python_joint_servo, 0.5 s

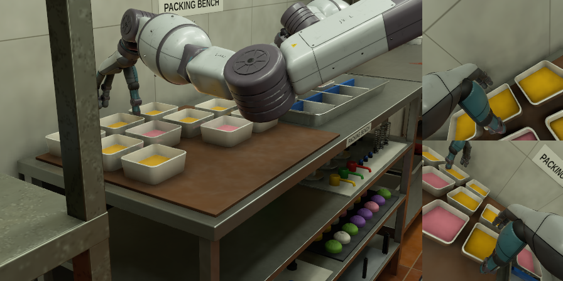R joints 75 26 -84 116 31 -94 85, 587 70 99, 1 -1 -100, 100 -1 1, 107, tips 21 -5 153, 30 122 154, 6 122 154. L joints 60 42 -43 78 44 -67 23, 853 367 100, 0 1 -100, -100 -1 0, 107, tips 21 6 153, 30 -122 155, 6 -122 154. Torso joints 558. Base. Camera -181 1364 479, 55 -77 -32, -81 -58 0
right.servo_j([1.312, 0.449, -1.460, 2.027, 0.541, -1.643, 1.490])
right.gripper.move(0.107)
right.move_thumb(0.021, -0.005, 0.153)
right.move_index(0.030, 0.122, 0.154)
right.move_middle(0.006, 0.122, 0.154)
left.servo_j([1.055, 0.737, -0.744, 1.367, 0.767, -1.162, 0.409])
left.gripper.move(0.107)
left.move_thumb(0.021, 0.006, 0.153)
left.move_index(0.030, -0.122, 0.155)
left.move_middle(0.006, -0.122, 0.154)
torso.move(0.558)
base.move(0.000, 0.000, 0.000)

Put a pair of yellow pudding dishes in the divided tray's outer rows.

right.servo_j([1.284, 0.451, -1.476, 2.004, 0.506, -1.606, 1.483])
right.gripper.move(0.111)
right.move_thumb(0.021, -0.007, 0.153)
right.move_index(0.030, 0.124, 0.154)
right.move_middle(0.006, 0.124, 0.154)
left.servo_j([1.034, 0.728, -0.746, 1.335, 0.764, -1.120, 0.387])
left.gripper.move(0.111)
left.move_thumb(0.021, 0.007, 0.153)
left.move_index(0.030, -0.124, 0.155)
left.move_middle(0.006, -0.123, 0.155)
